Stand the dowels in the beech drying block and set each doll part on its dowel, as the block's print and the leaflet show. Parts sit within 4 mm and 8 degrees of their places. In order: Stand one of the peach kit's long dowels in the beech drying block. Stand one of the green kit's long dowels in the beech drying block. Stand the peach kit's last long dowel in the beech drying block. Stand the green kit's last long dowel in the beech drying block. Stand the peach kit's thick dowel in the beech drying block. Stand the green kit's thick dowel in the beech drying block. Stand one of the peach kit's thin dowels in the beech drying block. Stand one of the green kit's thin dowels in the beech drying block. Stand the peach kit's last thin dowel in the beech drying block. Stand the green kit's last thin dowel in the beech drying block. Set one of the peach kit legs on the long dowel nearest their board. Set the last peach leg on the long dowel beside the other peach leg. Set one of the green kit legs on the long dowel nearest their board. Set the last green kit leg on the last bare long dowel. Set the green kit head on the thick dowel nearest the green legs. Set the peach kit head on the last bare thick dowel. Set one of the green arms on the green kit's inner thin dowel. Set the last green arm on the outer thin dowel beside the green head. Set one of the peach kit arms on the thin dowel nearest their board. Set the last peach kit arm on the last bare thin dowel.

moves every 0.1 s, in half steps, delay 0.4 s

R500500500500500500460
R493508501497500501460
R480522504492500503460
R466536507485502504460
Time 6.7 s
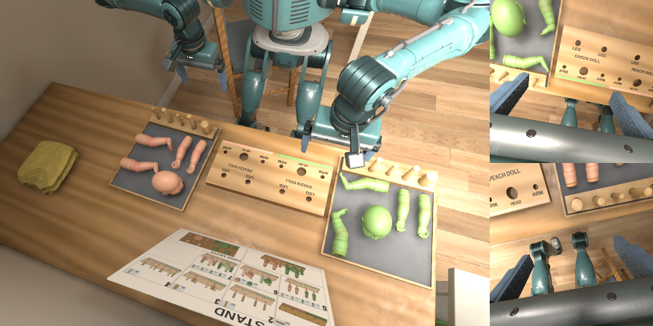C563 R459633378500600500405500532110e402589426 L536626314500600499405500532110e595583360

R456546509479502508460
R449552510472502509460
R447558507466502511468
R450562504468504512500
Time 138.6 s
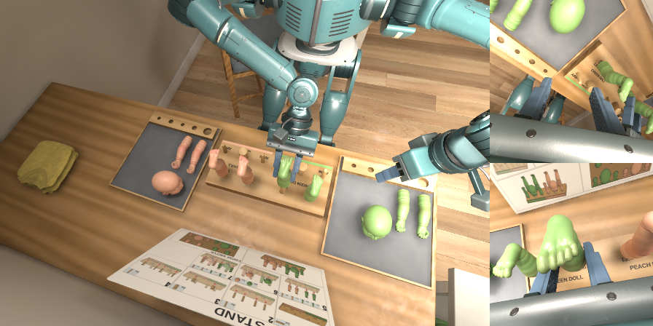C563 R510649311481581445405500532033e465578384 L567630302480597513404484478052e631592345

L513546477475524491500e515506507
L511546476477522492500
L510544478480520491500
L506542483484516493500
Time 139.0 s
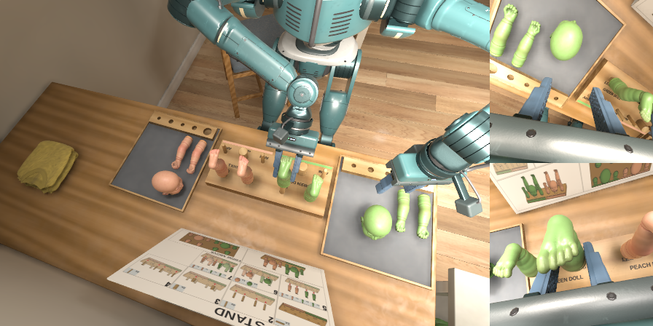C563 R510649311481581445405500532033e465578384 L570639297490599498401490499052e633595345

L504540486489510495500
L501528492
hold
hold
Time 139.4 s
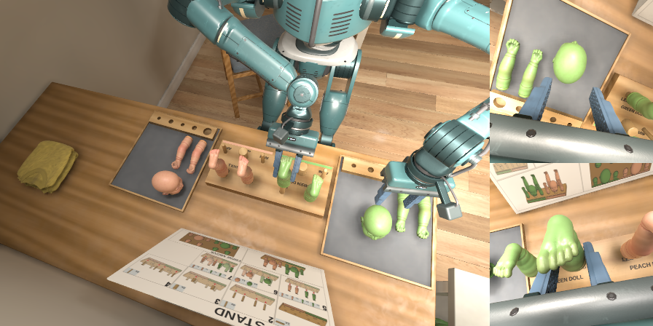C563 R510649311481581445405500532033e465578384 L572649292495598483401498516052e635597346

L500500500
L500500500
R500502500
R500506500499500502500
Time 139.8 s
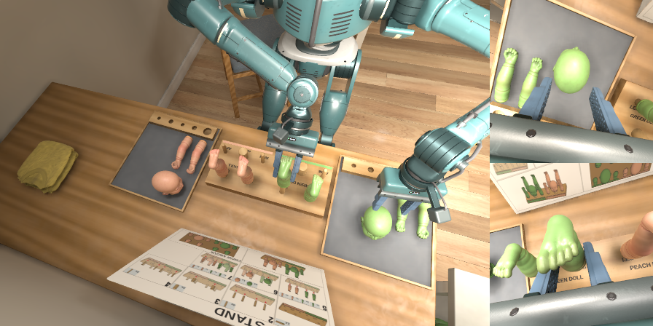C563 R510649311481581445405500532033e465578384 L572654290496598480402500519052e635599345

R502510501
R501512503
R499512502
R500512500
R500512500
R500512500
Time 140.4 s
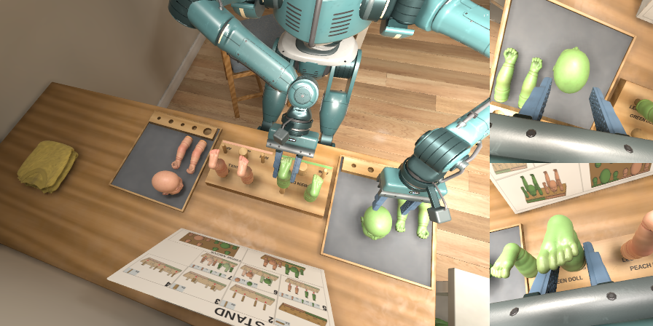C563 R510650311480581444405500532033e465578383 L572654290496598480402500519052e635599345

R499510502497500501500e504496500
R501510503
R501510503497500501500
R501510503
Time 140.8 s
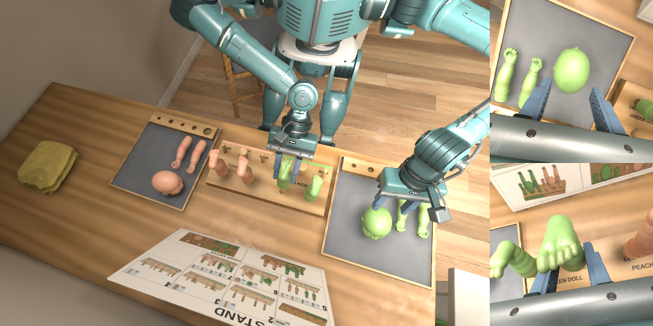C563 R510652311481581444405500532033e466580383 L572654290496598480402500519052e635599345

R501510503497500501500
R501510503
R501510503
R501510503498500499500
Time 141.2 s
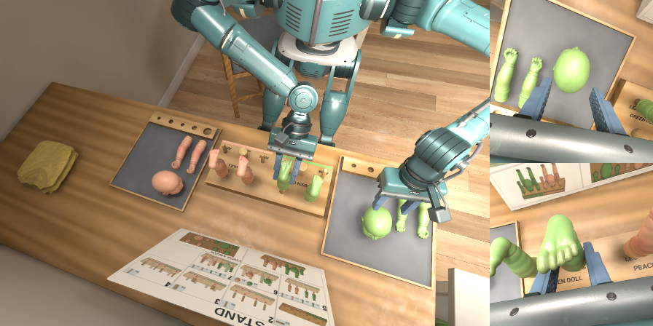C563 R511654312480580443405499532033e466580382 L572654290496598480402500519052e635599345

R502512501
R500512500
R498512499
R499510497502500501500
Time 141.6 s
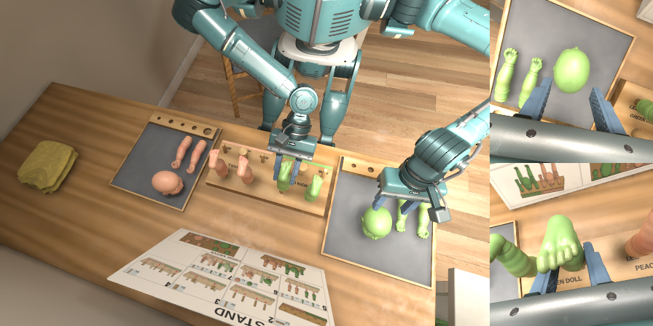C563 R511657312480579442405499533033e467581382 L572654290496598480402500519052e635599345

R499510497503500499500
R497510497503500499500
R497506497
hold
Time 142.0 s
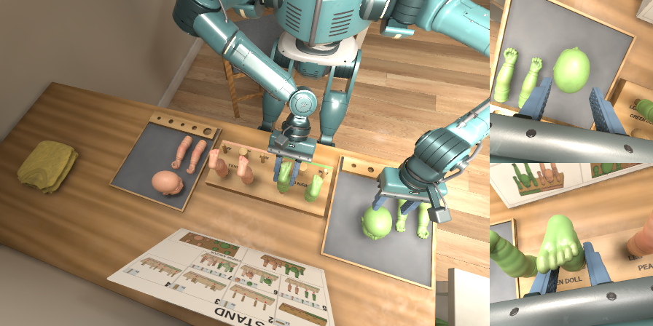C563 R511660312480578441405500533033e467582381 L572654290496598480402500519052e635599345

hold
R502500501500500500521
hold
R500500500
